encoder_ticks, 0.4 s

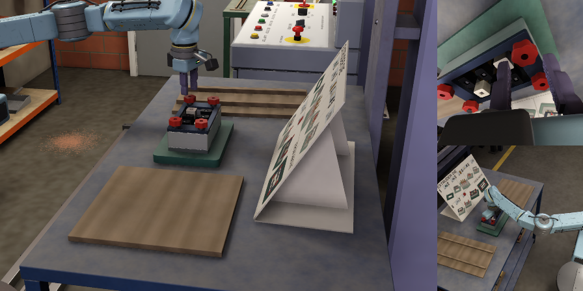R joints -42 86 -97 61 49 122 138, 703 178 124, 0 1 -100, 32 95 1, 34. Torso joints 578. Base. Camera 1025 -1158 615, -16 89 -43, 98 18 0
1568,3031,939,2739,2608,3431,3623,34,578,0,0,2048

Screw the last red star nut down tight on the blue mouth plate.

1519,2937,940,2830,2473,3482,3534,59,576,0,0,2048
